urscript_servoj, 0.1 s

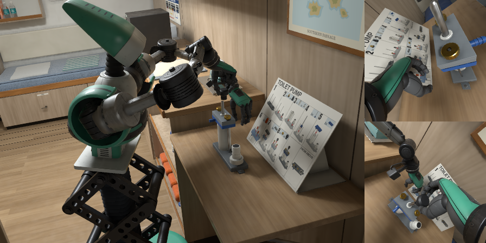R joints 121 16 -88 103 83 -69 53, 430 133 1079, 0 0 -100, 77 64 0, 31, tips 14 23 124, 25 69 125, 5 69 125, -10 43 56, -22 42 50. L joints 119 71 -120 111 104 -42 -19, 493 222 905, 0 0 -100, -63 78 0, 34, tips 16 -22 124, 24 -71 126, 6 -72 126, -10 -40 66, -22 -39 59. Torso joints 223. Base. Camera 434 -1132 1550, -13 90 -42, 99 9 -10
servoj([2.1071, 0.2728, -1.5441, 1.7965, 1.4573, -1.1994, 0.9320]) # right
rq_move(173) # right
set_thumb([0.014, 0.023, 0.124]) # right
set_index([0.025, 0.069, 0.125]) # right
set_middle([0.005, 0.069, 0.125]) # right
set_ring([-0.010, 0.043, 0.056]) # right
set_little([-0.022, 0.042, 0.050]) # right
servoj([2.0813, 1.2383, -2.0984, 1.9439, 1.8161, -0.7330, -0.3249]) # left
rq_move(163) # left
set_thumb([0.016, -0.022, 0.124]) # left
set_index([0.024, -0.071, 0.126]) # left
set_middle([0.006, -0.072, 0.126]) # left
set_ring([-0.010, -0.040, 0.066]) # left
set_little([-0.022, -0.039, 0.059]) # left
set_torso([0.223])
set_base([0.000, 0.000, 0.0000])

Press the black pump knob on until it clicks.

servoj([2.1071, 0.2627, -1.5417, 1.7978, 1.4545, -1.1992, 0.9391]) # right
rq_move(213) # right
set_thumb([0.018, 0.060, 0.110]) # right
set_index([0.022, 0.049, 0.119]) # right
set_middle([0.005, 0.051, 0.118]) # right
set_ring([-0.010, 0.043, 0.055]) # right
set_little([-0.021, 0.041, 0.051]) # right
servoj([2.0819, 1.2389, -2.0982, 1.9448, 1.8156, -0.7330, -0.3243]) # left
rq_move(164) # left
set_thumb([0.015, -0.022, 0.124]) # left
set_middle([0.006, -0.071, 0.126]) # left
set_ring([-0.010, -0.040, 0.065]) # left
set_little([-0.021, -0.039, 0.059]) # left
